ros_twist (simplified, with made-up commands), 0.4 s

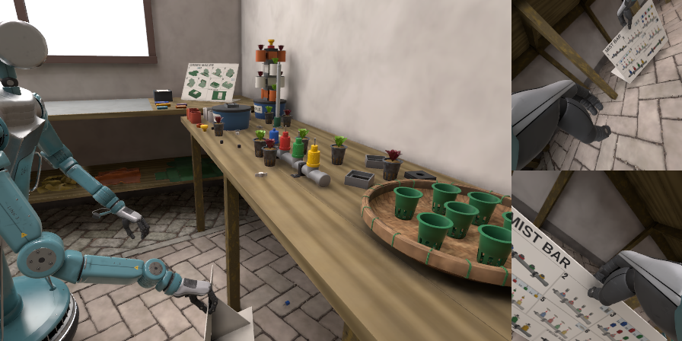R 662 -300 332, 28 -9 -96, 90 -31 29, 0, tips 14 40 123, 22 52 125, 5 52 125. L 477 194 355, 14 -9 -99, -86 49 -17, 33, tips 15 -23 124, 24 -71 126, 6 -71 126. Base. Camera 506 -1055 1078, 36 87 -34, 92 -39 1

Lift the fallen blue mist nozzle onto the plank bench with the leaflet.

right_twist: {linear: {x: 0.000, y: 0.000, z: 0.000}, angular: {x: 0.00, y: 0.00, z: 0.00}}
right_gripper: {position: 0.000}
right_thumb: {thumb_x: 0.000, thumb_y: 0.000, thumb_z: 0.000}
right_index: {index_x: 0.000, index_y: 0.000, index_z: 0.000}
right_middle: {middle_x: 0.000, middle_y: 0.000, middle_z: 0.000}
left_twist: {linear: {x: 0.000, y: 0.000, z: 0.000}, angular: {x: 0.00, y: 0.00, z: 0.00}}
left_gripper: {position: 0.034}
left_thumb: {thumb_x: 0.000, thumb_y: 0.000, thumb_z: 0.000}
left_index: {index_x: 0.000, index_y: 0.000, index_z: 0.000}
left_middle: {middle_x: 0.000, middle_y: 0.000, middle_z: 0.000}
cmd_vel: {linear: {x: 0.123, y: 0.022}, angular: {z: 0.000}}
